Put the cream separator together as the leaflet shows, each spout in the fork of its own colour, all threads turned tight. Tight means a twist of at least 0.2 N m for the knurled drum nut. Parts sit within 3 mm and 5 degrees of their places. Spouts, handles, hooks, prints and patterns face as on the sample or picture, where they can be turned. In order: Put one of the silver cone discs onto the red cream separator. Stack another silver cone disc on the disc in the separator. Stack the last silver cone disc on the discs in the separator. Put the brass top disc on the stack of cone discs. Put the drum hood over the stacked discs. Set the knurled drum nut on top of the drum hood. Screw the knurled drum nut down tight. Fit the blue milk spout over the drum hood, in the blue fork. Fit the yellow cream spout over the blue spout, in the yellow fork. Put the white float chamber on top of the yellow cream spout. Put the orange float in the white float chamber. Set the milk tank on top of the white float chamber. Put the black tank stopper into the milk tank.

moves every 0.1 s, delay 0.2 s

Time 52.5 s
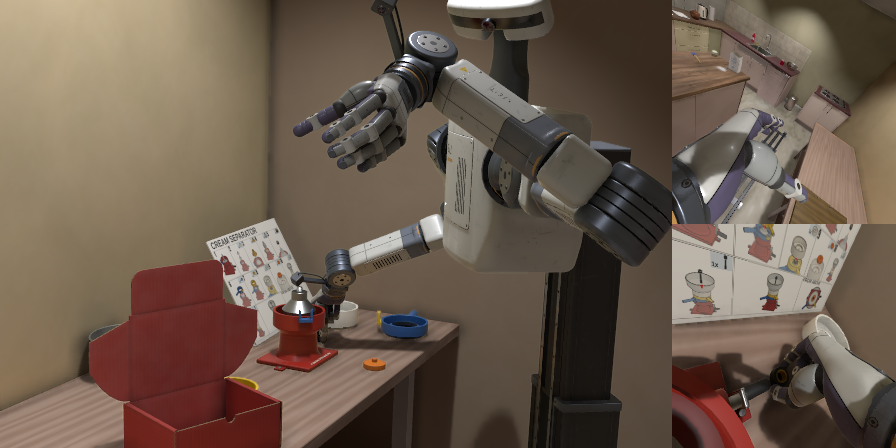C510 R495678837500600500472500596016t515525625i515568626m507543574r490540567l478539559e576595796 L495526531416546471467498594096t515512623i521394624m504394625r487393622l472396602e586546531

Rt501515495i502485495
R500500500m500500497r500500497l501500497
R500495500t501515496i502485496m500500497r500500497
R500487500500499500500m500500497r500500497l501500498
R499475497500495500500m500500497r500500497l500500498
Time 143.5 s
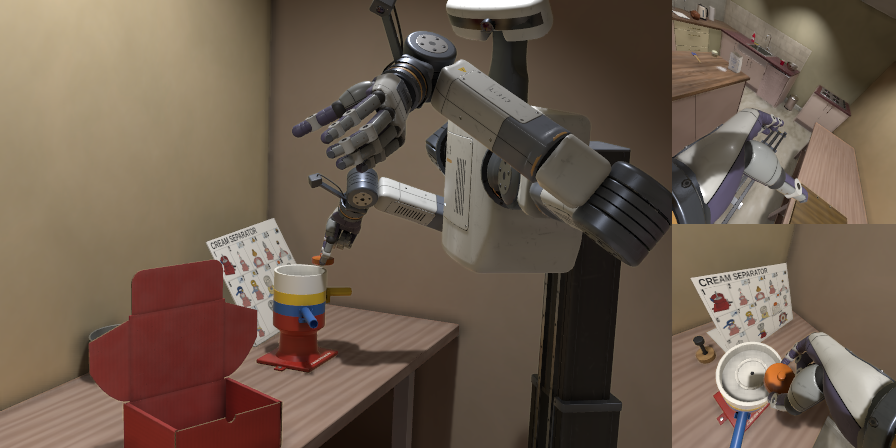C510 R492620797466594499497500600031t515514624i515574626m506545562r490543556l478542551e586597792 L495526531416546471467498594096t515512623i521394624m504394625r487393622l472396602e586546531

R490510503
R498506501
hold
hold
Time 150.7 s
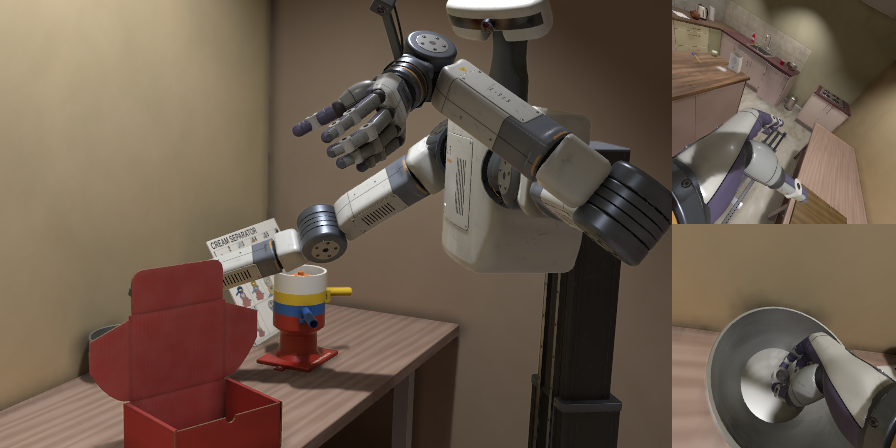C510 R393674764481597483434500575010t515528624i515563625m506543570r490540562l479539556e496598750 L495526531416546471467499594096t515512623i521394624m504394625r487393622l472396602e587546531

R505465498500502500500
R507455499500503500500m500500497r500501497l500501498e514500526
R510451501499504500500e514497527
R518451505499505500500i506468485m500500497l500501498e518497531
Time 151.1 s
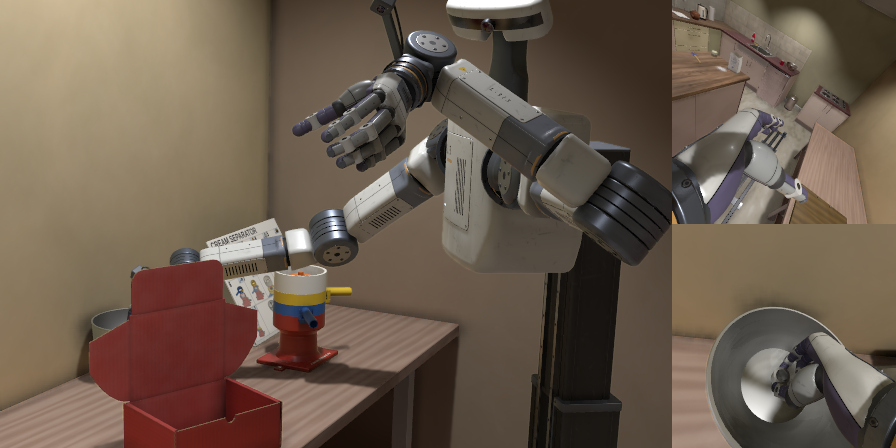C510 R395663763480597484436500577010t515529624i515564625m506544567r490540559l479540554e502600757 L495526531416546471467499594096t515512623i521394624m504394625r487393622l472396602e586546531

R527455510500505500500
R536461515500505499500m500501498r500501499l500501499
R540466517499505499500
R541468518499504500500
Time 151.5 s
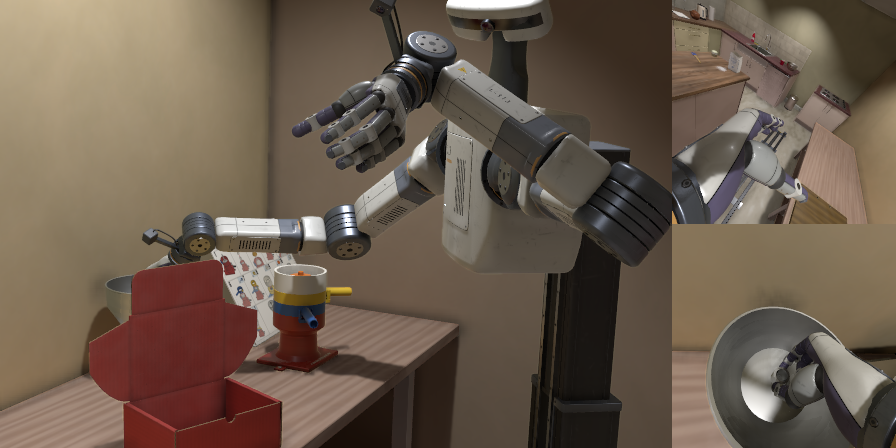C510 R405642767479597485442499581010t515529624i516564625m506544564r490541557l478541552e512599773 L495526531416546471467498594096t515512623i521394624m504394625r487393622l472396602e586546531

R540468518500504500500r499502499
R541468518500504499500e530484532
R542469518500505499500e530480532
R543472519499505500500
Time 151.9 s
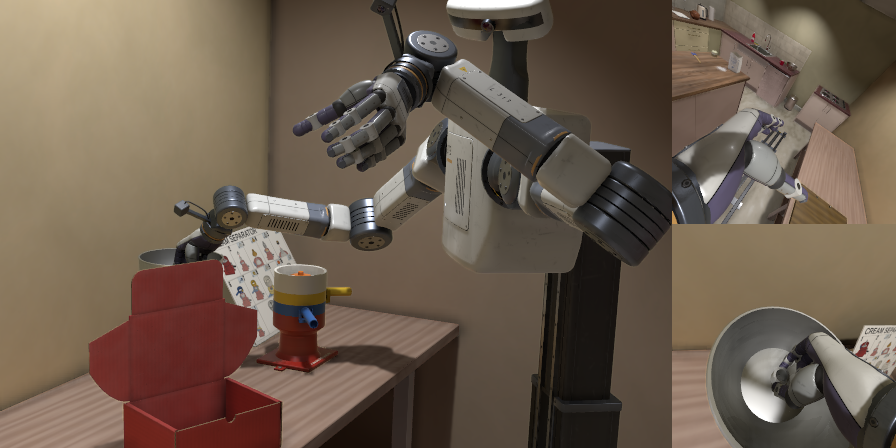C510 R420630774478597487447499585010t515529624i516564625m506545563r490542556l478542551e522597784 L495526531416546471467499594096t515512623i521394624m504394625r487393622l472396602e587546531

R546475520499505500500
R548482520500504499500
R549489519500504499500e544481521
R550495518499505499500e548498510
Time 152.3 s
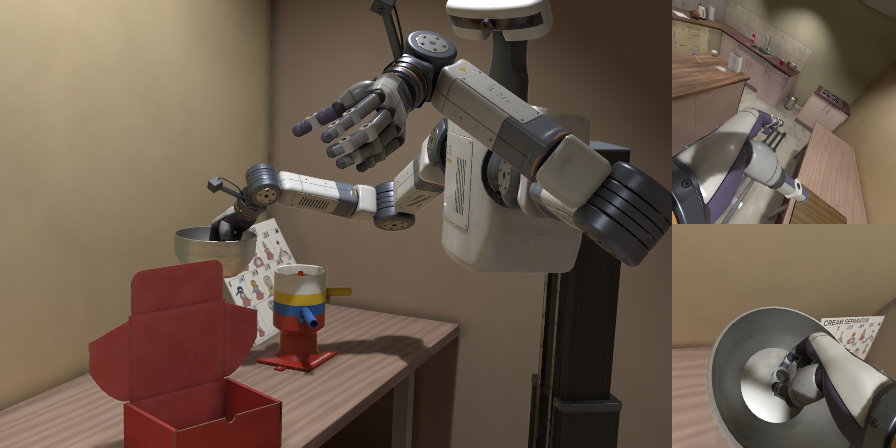C510 R441618783477597488453499588010t515529624i516564625m506545563r490543556l478542551e540586800 L495526531416546471467499594096t515512623i521394624m504394625r487393622l472396602e586547531

R551500519499505500500e552508501
R552503520500505500500
R552503521500505499500
R550503520500505499500
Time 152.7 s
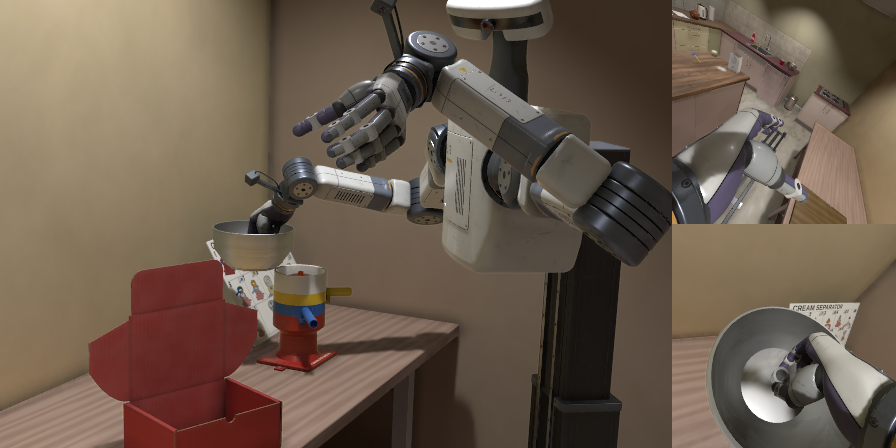C510 R459617790476596489458500591010t515529624i516564625m506545563r490543556l478542551e555586803 L495526531416546471467498594096t515512623i521394624m504394625r487393622l472396602e586547531

R545503517500504499500
R534502513501503500500e535507487
R522501508501502500500e524502492
R511501504
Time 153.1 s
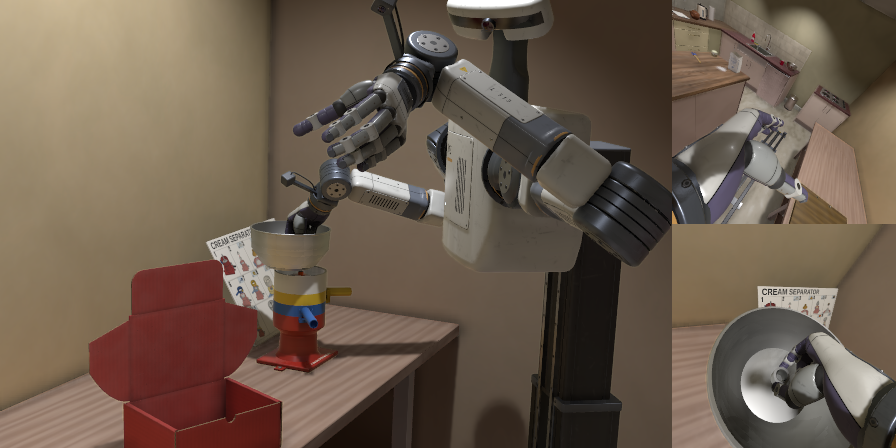C510 R479618798476597490464501593010t515529624i516564625m506545563r490543556l478542551e577592797 L495526531416546471467498594096t515512623i521394624m504394625r487393622l472396602e586547531

hold
R500500501
hold
hold
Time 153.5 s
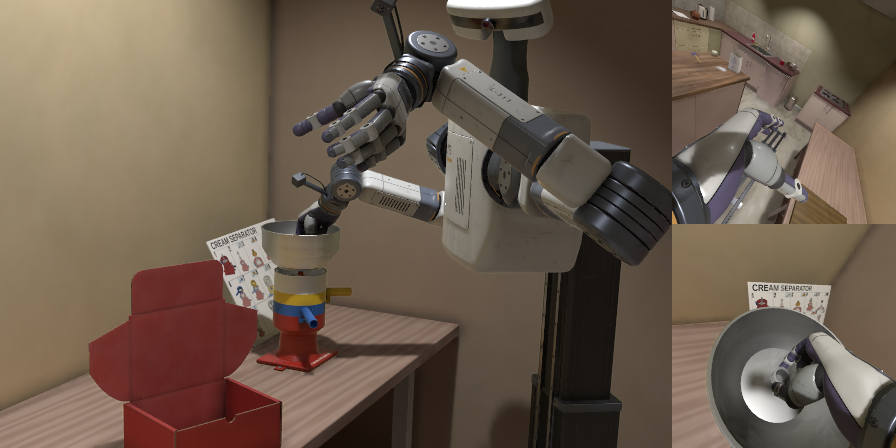C510 R483619800476597491465500594010t515529624i516564625m506545563r490543556l478542551e584593795 L495526531416546471467499594096t515512623i521394624m504394625r487393622l472396602e586546531

R500501499
R500503499
R500505500
R501506500
R501506499500500499500
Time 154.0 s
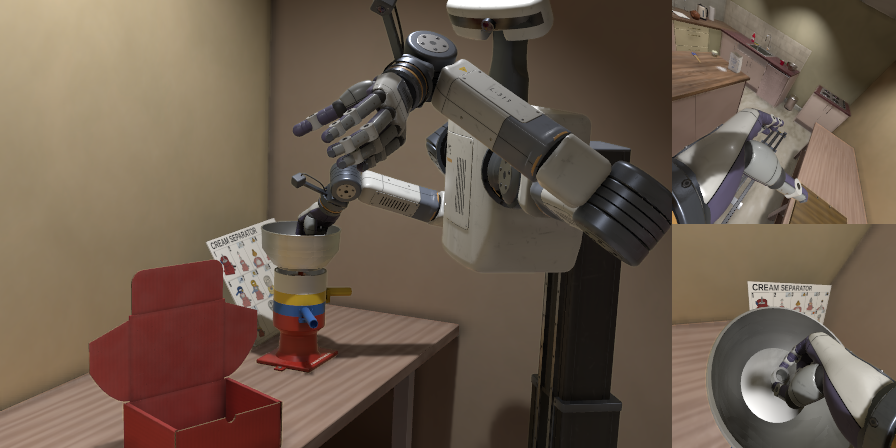C510 R483619800476597491465500594010t515529624i516564625m506545563r490543556l478542551e584593795 L495526531416546471467499594096t515512623i521394624m504394625r487393622l472396602e586546531

R501506499
R500505500
R500506500
R500504500
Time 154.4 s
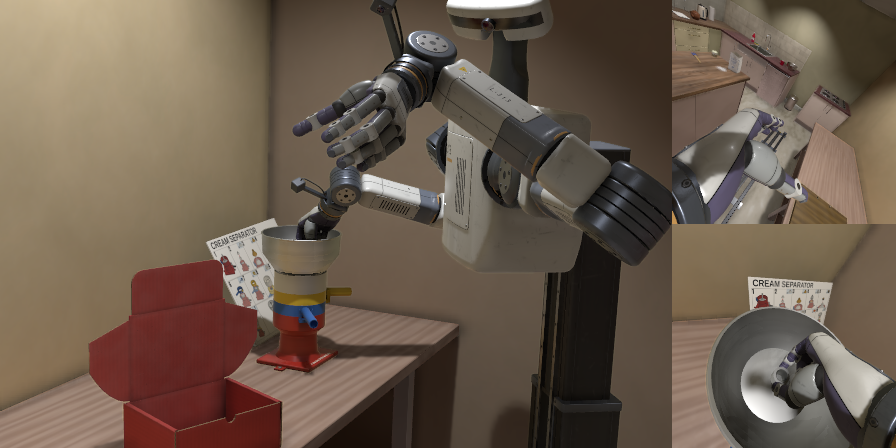C510 R483622799477597491465500594010t515529624i516564625m506545563r490543556l478542551e584594795 L495526531416546471467499594096t515512623i521394624m504394625r487393622l472396602e586546531

Rt505532486
R500500500
hold
hold
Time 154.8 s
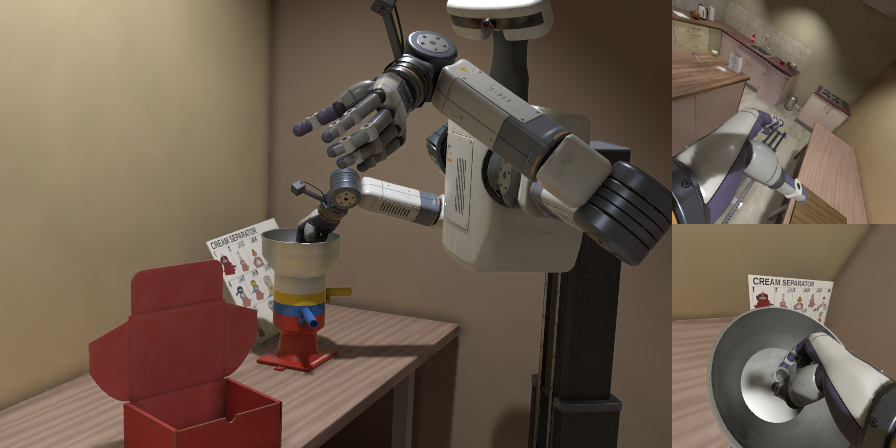C510 R483623799476597491465500594010t516529624i516564625m506545563r490543556l478542551e584594794 L495526531416546471467498594096t515512623i521394624m504394625r487393622l472396602e586546531

hold
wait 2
Rt502520493i503480493
Rt500504499i500496499
Rt500498500i500502500
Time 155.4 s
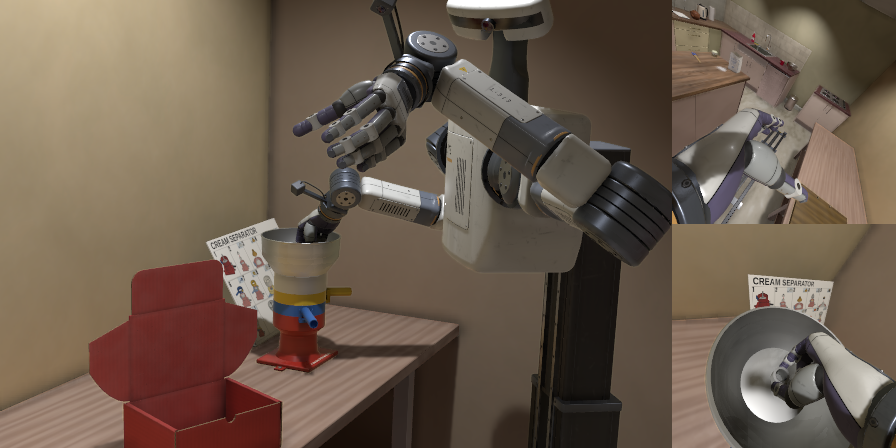C510 R483623800477597491465500594011t516528624i516565625m506545563r490543556l478542551e584594794 L495526531416546471467499594096t515512623i521394624m504394625r487393622l472396602e586546531

Rt500497500i500504500
Rt500492500i500507500m500500502r500499501l500499501
Rt499490500i499510500m500499506r500499502l500499504
Rt499493500i499506500m500498507r500498506l500499503
Rt499497500m500499507r500499504l501499505
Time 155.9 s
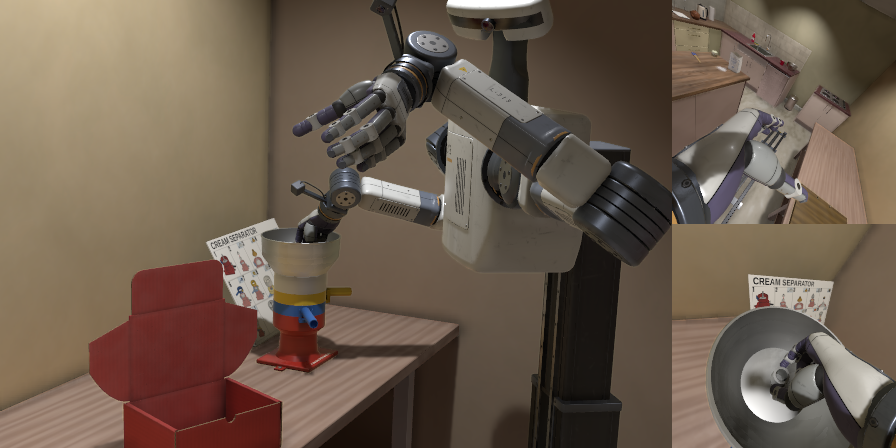C510 R483623799477597491465500594022t516521624i516572625m506544565r490542557l478541552e584594794 L495526531416546471467499594096t515512623i521394624m504394625r487393622l472396602e586546531

Rm500500505l501499504
Rr500500502l501499504
Rm500501502
Rt500501500r500500502
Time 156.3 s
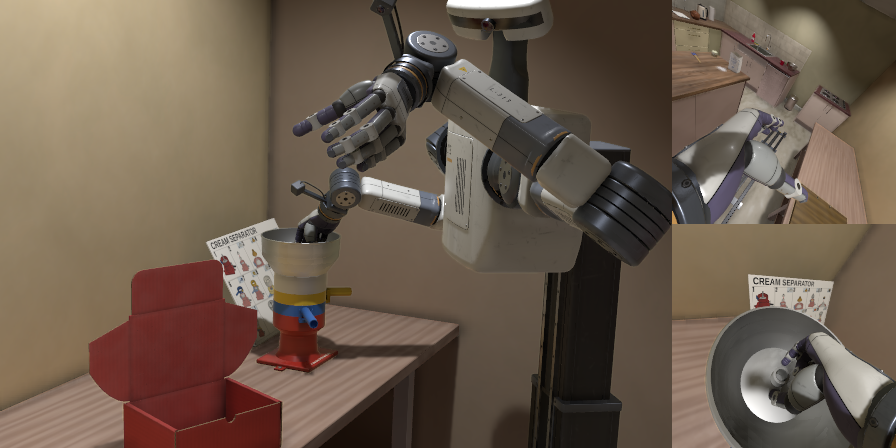C510 R483623799477597491465500594026t515518624i515575625m506543573r490541561l478540557e584594794 L495526531416546471467499594096t515512623i521394624m504394625r487393622l472396602e586546531

R500497500r500500502
R500489500r500500502
R500478500r500500502
R500466500r500500502
R500459500e487490511
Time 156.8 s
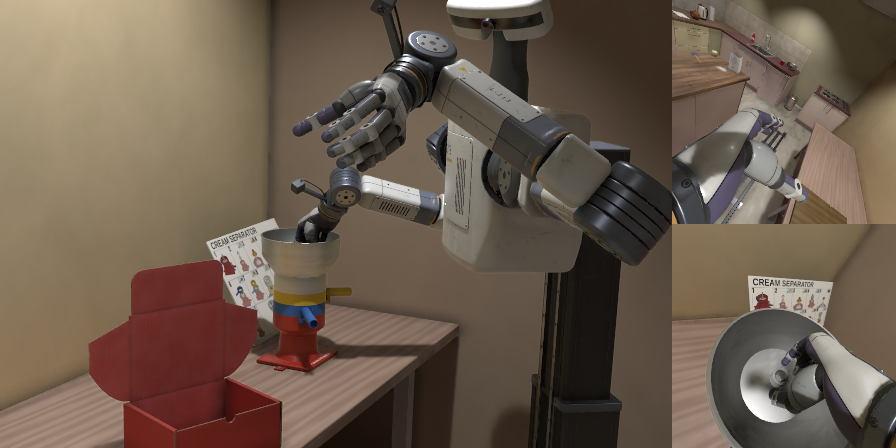C510 R483621800477597491465500594026t515519624i515575625m506544574r490541564l478539559e584594795 L495526531416546471467499594096t515512623i521394624m504394625r487393622l472396602e586546531

R500456500e485488512
R500459500e484488511
R499469500e487491509
R500481500
